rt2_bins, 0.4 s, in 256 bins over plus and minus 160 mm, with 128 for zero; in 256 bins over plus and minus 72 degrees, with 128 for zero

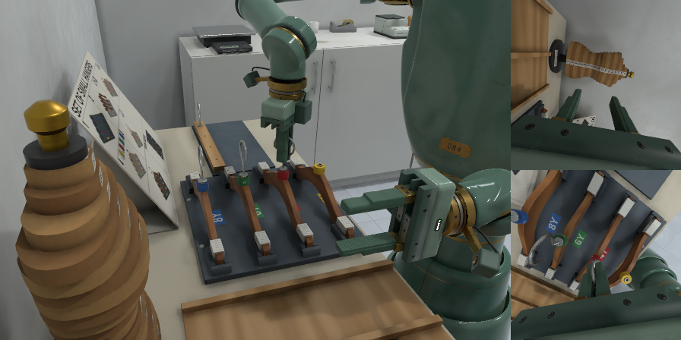R 406 -201 134, 1 0 -100, -91 -41 -1, 3. L 540 78 189, 93 -36 0, 0 0 100, 52. Base. Camera 869 322 487, -53 -70 -49, -80 60 0

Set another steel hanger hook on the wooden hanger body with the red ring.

0 128 128 128 128 129 152 120 128 128 128 128 128 128 134 128 128 128
